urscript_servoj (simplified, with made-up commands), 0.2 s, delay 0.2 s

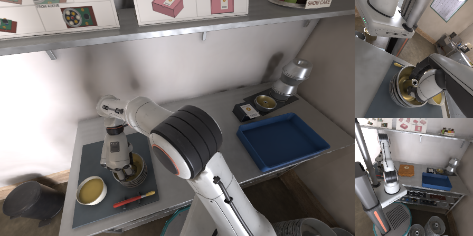R joints -72 38 84 -123 -107 68, 143 501 986, 0 0 -100, -85 -53 1, 23, tips 22 44 175, 33 86 177, 9 92 177, -14 57 87, -30 56 78. Torso joints 583. Base. Head 26 50. Camera 9 193 1645, 58 28 -77, 44 -90 0
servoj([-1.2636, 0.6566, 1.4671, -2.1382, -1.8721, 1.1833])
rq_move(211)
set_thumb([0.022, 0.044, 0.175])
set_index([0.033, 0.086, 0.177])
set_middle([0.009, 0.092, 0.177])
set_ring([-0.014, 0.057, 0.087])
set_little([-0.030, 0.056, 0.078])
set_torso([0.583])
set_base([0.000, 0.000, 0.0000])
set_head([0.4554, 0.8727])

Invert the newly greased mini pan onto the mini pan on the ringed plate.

servoj([-1.2488, 0.5801, 1.4372, -2.0767, -1.9661, 1.2829])
rq_move(242)
set_thumb([0.023, 0.065, 0.169])
set_index([0.032, 0.078, 0.175])
set_middle([0.008, 0.079, 0.173])
set_ring([-0.015, 0.058, 0.082])
set_little([-0.030, 0.058, 0.073])
set_base([0.000, 0.000, 0.0002])
